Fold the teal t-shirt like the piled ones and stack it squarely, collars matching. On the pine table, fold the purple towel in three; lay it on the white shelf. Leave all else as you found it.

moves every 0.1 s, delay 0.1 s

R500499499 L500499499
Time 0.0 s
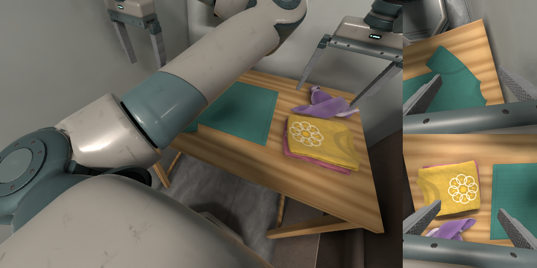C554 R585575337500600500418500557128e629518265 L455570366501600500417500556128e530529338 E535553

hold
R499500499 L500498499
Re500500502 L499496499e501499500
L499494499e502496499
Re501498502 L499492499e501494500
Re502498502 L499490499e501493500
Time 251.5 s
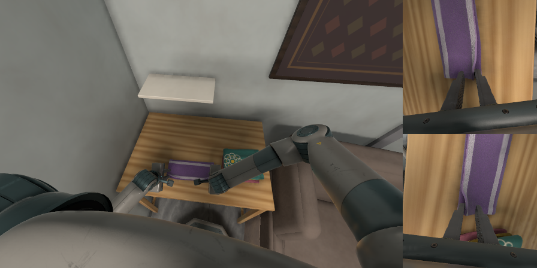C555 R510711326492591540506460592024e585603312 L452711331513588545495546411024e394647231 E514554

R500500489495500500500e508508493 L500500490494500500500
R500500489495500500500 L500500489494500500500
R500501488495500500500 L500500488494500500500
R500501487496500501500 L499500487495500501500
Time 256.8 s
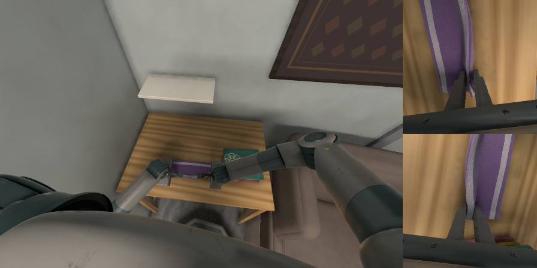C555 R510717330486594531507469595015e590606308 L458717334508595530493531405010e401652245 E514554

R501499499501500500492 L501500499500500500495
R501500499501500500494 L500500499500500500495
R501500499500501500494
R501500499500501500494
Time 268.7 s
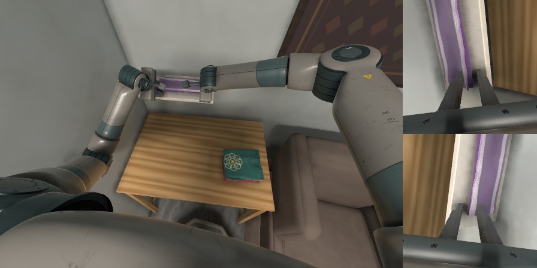C555 R500632407491575565508435576032e577553326 L447632412513573568492569428030e400632308 E514554

R500496482 L499496482
R500494482 L500493483500500500503
R501490483e504492499 L501490483501500500500
R501487483501500500503e504490499 L501487483502500500500
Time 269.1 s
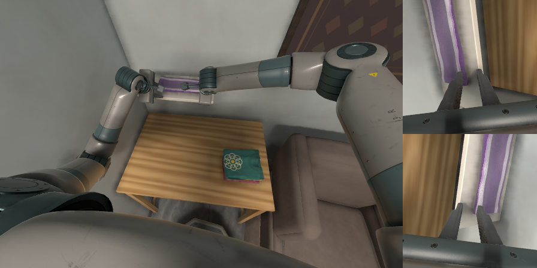C555 R499631401491576564508437577032e580551325 L446630406513573567492568427033e399633306 E514554

R501484482e504489499 L501484482
R502483483e506489498 L502483483502500500500
R502487488e504492499 L502486488e497498503
R502493493e501496499 Le498498503
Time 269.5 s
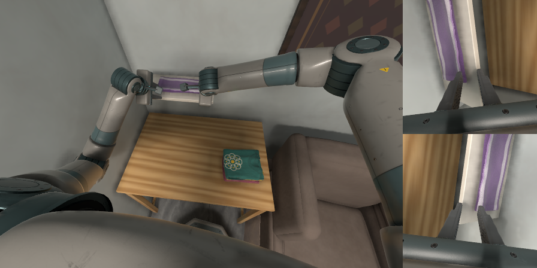C555 R499626395491576565508436576035e582547325 L447626401513572568492569428033e397633305 E514554

hold
hold
hold
R501499498501500500500
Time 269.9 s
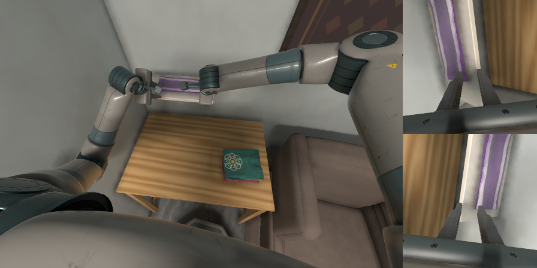C555 R499625395491576564508436576035e582546325 L447625400513572568492570428033e397632305 E514554

hold
R501499498
hold
hold
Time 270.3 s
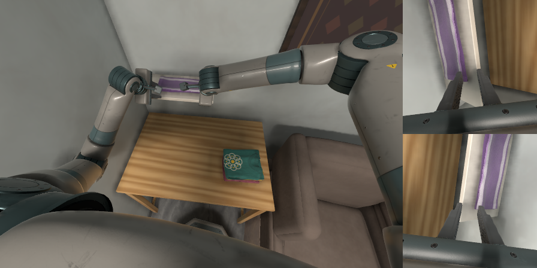C555 R499625395491575565508435576035e582546325 L447625400513572568492570429033e397633305 E514554

R506503493499500500503 L505505493500500500505
R511508487498500500508 L509511487500500500510
R518513481497500501500 L514517481
R522516477496500501506 L516520477501500500506
R526518474496500501500 L518524475
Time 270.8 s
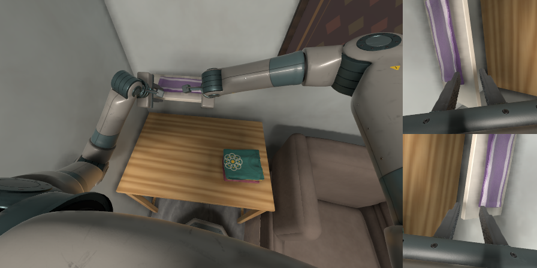C555 R502627391491577564508437577043e585547324 L449628397513572568492569428043e398635302 E514554

R527520471495500500506 L520527472501500500507
R528522470495500500500e526508491 L521529471e508518473
R528523469495500500506e526508490 L521530470500500500506e508517472
R528523469495500501500 L522530471500500500500e509516472
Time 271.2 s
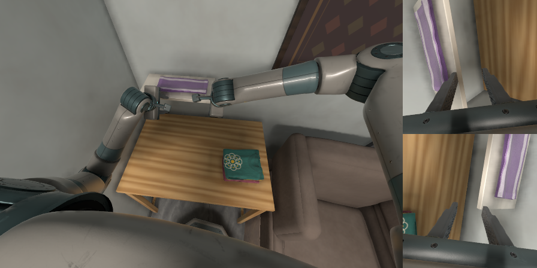C555 R512635382491580559509441581061e596550321 L456638388513571569493570429062e400643291 E514554

R528522469494500501505 L522529471501500500505e511516471
R528521471495501501500 L520528472e510515471
R526519473495500500504 L519526474501500500503e510513473
R522517476496500500500 L516522477
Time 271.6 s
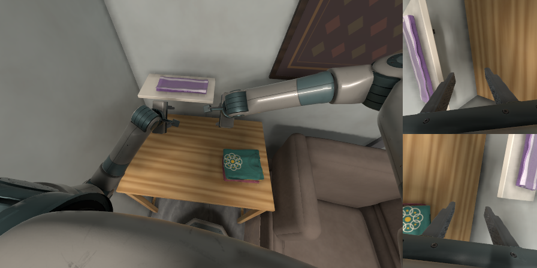C555 R521642372490583554509446584070e605554317 L462648379513571570493571430070e403648281 E514554

R518514480496500500500 L514518481
R512509487 L509512487
R506504493
R502501497
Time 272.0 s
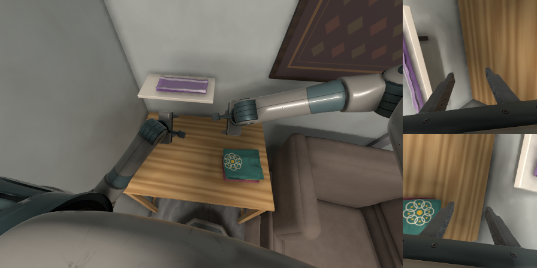C555 R526647367490585551509449586070e609555315 L466654374513570570493571430070e405650276 E514554

hold
hold
hold
hold
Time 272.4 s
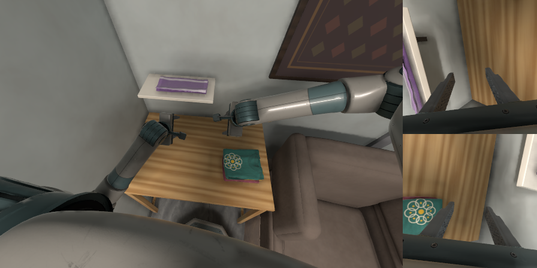C555 R527647367490585551509450586070e610556315 L467655373513570570493571430070e405650275 E514554

hold
hold
hold
hold
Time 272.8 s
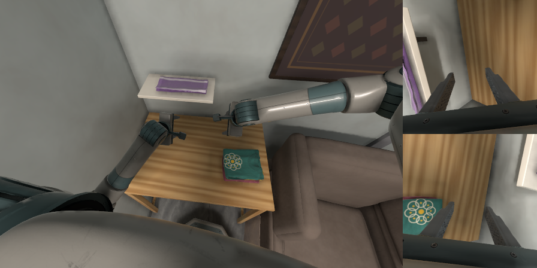C555 R527647367490585551509450586070e609556315 L467654373513570570493571430070e405650275 E514554

hold
hold
hold
hold
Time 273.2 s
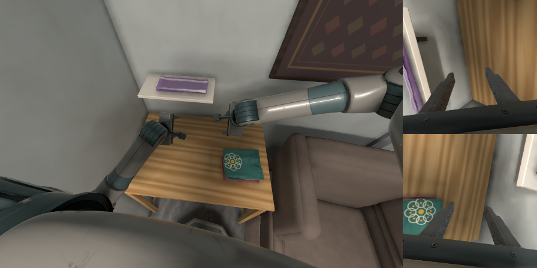C555 R527647367490585551509450586070e609556315 L467655373513570570493571430070e405650275 E514554

done
